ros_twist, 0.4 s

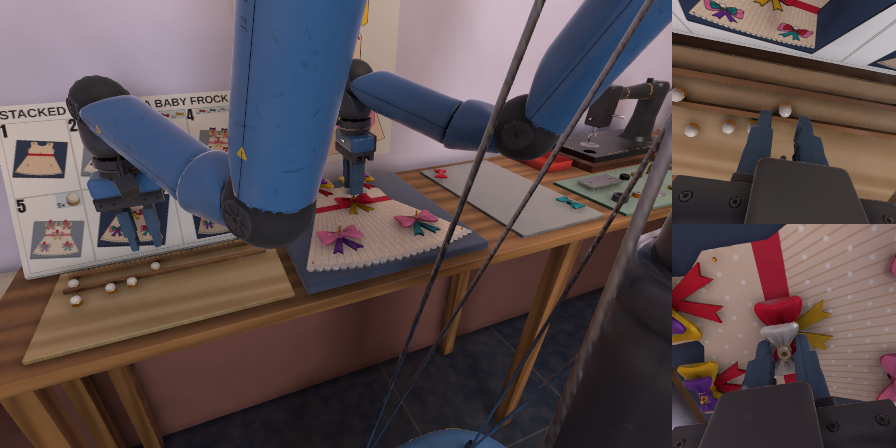R 486 11 57, 0 -1 -100, -100 3 0, 22. L 424 431 61, 0 -1 -100, -4 -100 1, 24. Base. Camera -182 334 389, 80 -33 -50, -39 -92 -1

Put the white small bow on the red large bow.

right_twist: {linear: {x: -0.001, y: -0.001, z: -0.026}, angular: {x: 0.00, y: 0.00, z: 0.00}}
right_gripper: {position: 0.000}
left_twist: {linear: {x: 0.000, y: 0.000, z: 0.000}, angular: {x: 0.00, y: 0.00, z: 0.00}}
left_gripper: {position: 0.024}
cmd_vel: {linear: {x: 0.000, y: 0.000}, angular: {z: 0.000}}
